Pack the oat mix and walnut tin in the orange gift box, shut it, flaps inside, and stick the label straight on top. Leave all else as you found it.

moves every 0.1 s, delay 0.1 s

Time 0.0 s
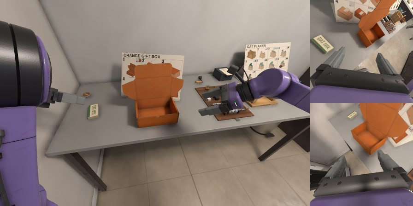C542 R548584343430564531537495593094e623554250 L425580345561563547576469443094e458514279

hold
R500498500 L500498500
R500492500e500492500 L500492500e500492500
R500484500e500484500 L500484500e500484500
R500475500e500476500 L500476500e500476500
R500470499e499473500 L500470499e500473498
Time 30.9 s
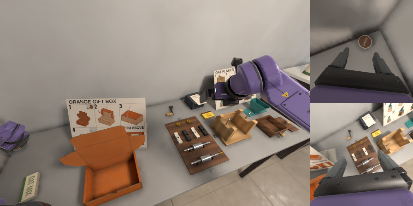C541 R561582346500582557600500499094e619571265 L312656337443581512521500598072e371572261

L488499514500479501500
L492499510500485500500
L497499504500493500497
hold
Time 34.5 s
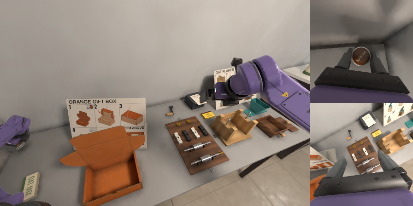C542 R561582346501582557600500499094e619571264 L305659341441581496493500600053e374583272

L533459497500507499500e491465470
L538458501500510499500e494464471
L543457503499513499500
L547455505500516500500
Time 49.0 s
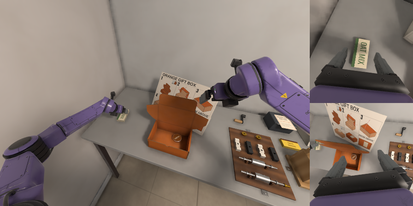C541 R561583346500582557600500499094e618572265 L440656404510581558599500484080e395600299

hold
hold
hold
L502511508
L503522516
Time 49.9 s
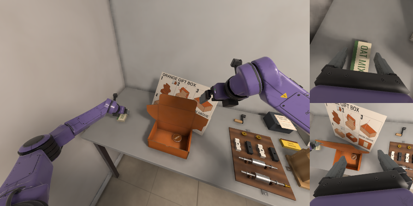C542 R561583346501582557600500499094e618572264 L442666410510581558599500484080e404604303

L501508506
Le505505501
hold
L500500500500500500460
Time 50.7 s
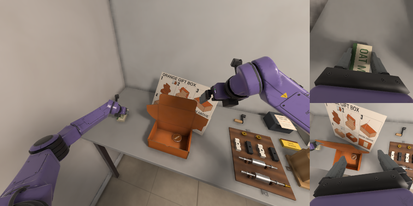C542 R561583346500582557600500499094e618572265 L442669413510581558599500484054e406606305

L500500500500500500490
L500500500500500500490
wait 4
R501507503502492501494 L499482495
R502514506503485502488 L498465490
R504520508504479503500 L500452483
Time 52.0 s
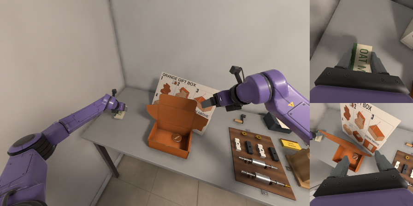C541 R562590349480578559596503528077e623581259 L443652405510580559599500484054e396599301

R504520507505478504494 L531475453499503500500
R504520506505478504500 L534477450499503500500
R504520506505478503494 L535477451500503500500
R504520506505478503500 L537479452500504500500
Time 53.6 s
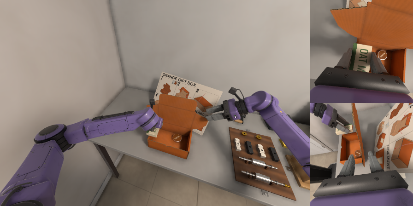C542 R567615356425561525532500595042e619597260 L505636360517581556595500470054e414599311

L520504499
L504501500
hold
hold
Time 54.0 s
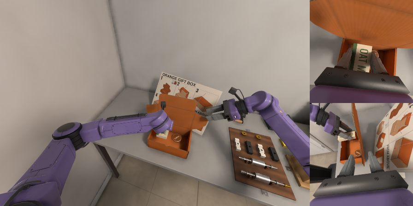C542 R567615356425561526532500595042e619597260 L516638359519581556595500468054e422600314

L501518503
L503536507e505519494
L504550509e507525492
L503548510500501500500e507525491
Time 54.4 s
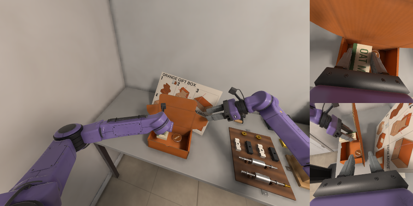C541 R567615356425561526532500595042e619597261 L516644360519581556595500468054e423603314

L503546509
L502542508
L502535505
L501527503500500500511
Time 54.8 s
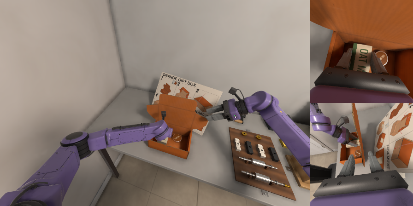C542 R567615356425561526532500595042e619597260 L517661363519581556595500467054e426611311

L500516501
hold
hold
hold
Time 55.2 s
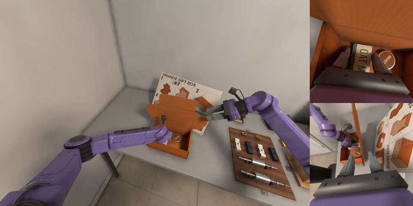C542 R567615356425561526532500595042e619597260 L517668364519581556595500467065e427614309

hold
L500482497500501499500
L499463494501504499500
L499444491501509498500e481480505
L497439487501514498500
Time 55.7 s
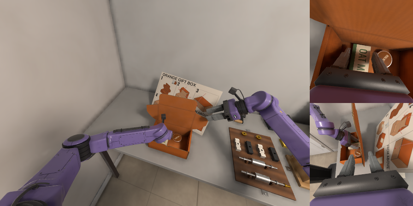C542 R567615356425561526532500595042e619597260 L517663363521581556594499466065e425611310

L495436485501518497500
L493435484501519497496
L490436485501520497500
L488435485502521496500e468477493
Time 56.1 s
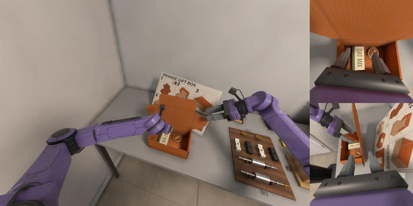C542 R567616356425561526532500595042e619597260 L516641359533579552586497449061e416603311

L486436485502521496500e470479491
L486436485502521496496e473479491
L485437486501521496500e476478491
L484438489501522496500e479479491
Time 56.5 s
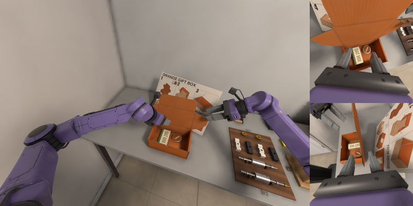C542 R567615356425561526532500595042e619597260 L511618353549576543570495429057e405595308

L481441494501522496500e482482491
L478444500502522496496
L474448508502521496500
L471453516502521496500e489479494
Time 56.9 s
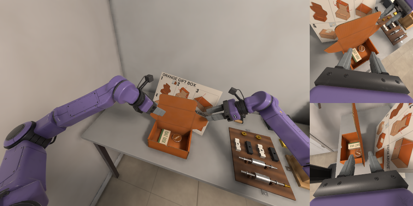C541 R567615356425561526532500595042e619597260 L505597350562573530549494413053e398588305

L471465525502521496500
L472479531501521496495
L478498533501521496500
L484513533502521496500
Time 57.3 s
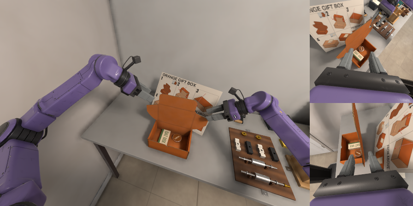C541 R567615356425561526532500595042e619597261 L495584358571569514525495403048e396583304

L491529532502521496500
L496540531502521496496
L500549530502520497500
L502554529503520497500
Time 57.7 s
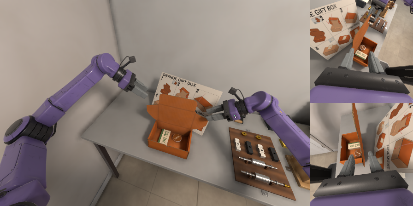C542 R567616356425561526532500595042e619597260 L490594371576565493495496400044e405585310

L503556529503520497500
L502554527503520497500
L502538519502513498500
L501519509501506499497
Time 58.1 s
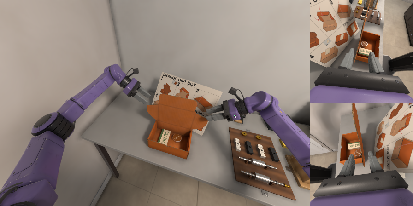C542 R567616356425561526532500595042e619597260 L491611380575562478473499404044e417587315

L500503502501501500500
hold
hold
hold
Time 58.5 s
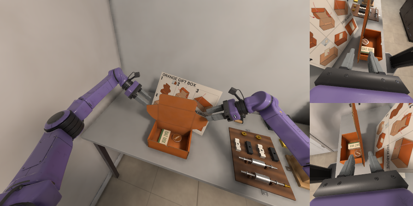C541 R567616356425561526532500595042e619597260 L491615382575561474468500405041e422587317

hold
hold
R497517501500500500493 L504517499500500500494
R494533502500500500485 L507533498500500500486
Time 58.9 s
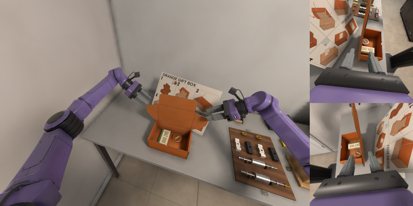C542 R567616356425561526532500595042e619597260 L491616382575562475468500405041e422587317

R492544503 L509544498
R493540504500501500493 L508539500500500500493
R493533503 L507533499
R494526501 L506526498
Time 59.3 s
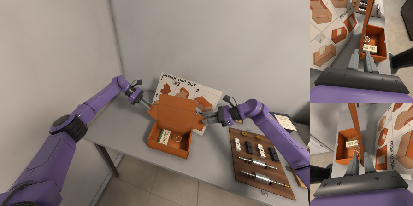C542 R564630357425561526533500595020e616603260 L494629381575562474468500405020e425593316

R496516500 L503517497
R498508500
L500502500
R500500500500500500486 L500500500500500500486
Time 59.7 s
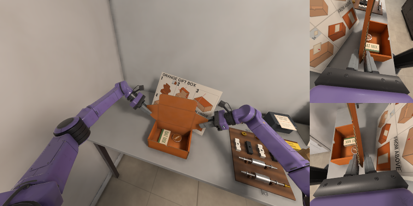C542 R563635358425561526533500594020e616604260 L495635381575562475468500405020e425595316

hold
hold
hold
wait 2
R499500497500508500500 L499500497500492500500
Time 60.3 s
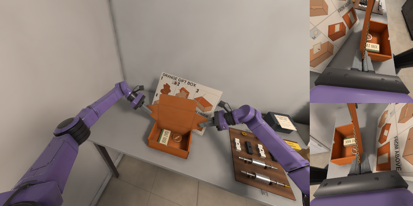C542 R563635358425561526533500594007e616604260 L495635381575562475468500405007e426595316

R498500494500516500500 L499500494500484500500e463518484
R496500492500522500500 L498500491500478500500
R495500491500523500500e517500471 L498500490500477500500
R495500493500524500500 L499500491500477499500
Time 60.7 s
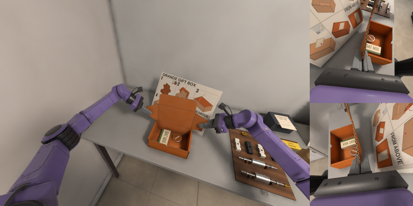C541 R562635356433561542553500585007e621606252 L495635379578562492489500401007e412601310

R495500493500524500500 L500500491500477499500
R494500493500523500500 L501500491501477499500
R493500493500523500500 L501500490501476500500
R492501494501523500500 L502500491501476499500
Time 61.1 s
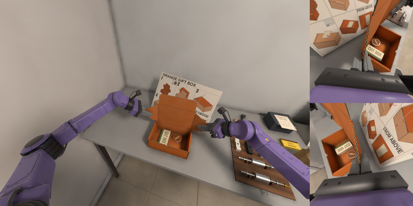C542 R561635354446561558573499569007e624605246 L495635376578561512515501401007e403603303

R492501494501523500500 L503501491501477499500
R491501495502523499500e496511498 L504501491501477499500
R491501495502523499500e493516501 L504501491502477499500
R491502496503523500500 L504502491502477498500
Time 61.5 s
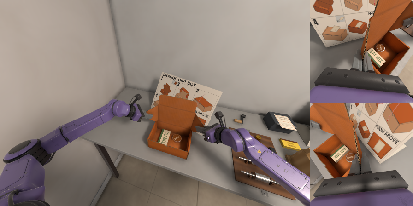C541 R558635351465560572589498545007e625606243 L495635373572560535543502410007e395603297

R491502497503523500500 L505502491503478498500e497510492
R491502498504523500500 L505502491503478498500
R491502498504523500500 L506503492503478497500
R491503498505523500500 L506503492504477497500
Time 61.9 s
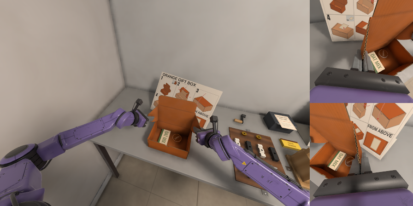C541 R555635350487556582598497518007e621612245 L497635370560557556566504425007e393605294

R490503498505523500500 L506504493505477496500
R490503498506523501500 L506504493505477496500
R490504498507522501500e472519519 L506504494505478495500e521529497
R491504498508522501500e470519518 L506505494506478495500
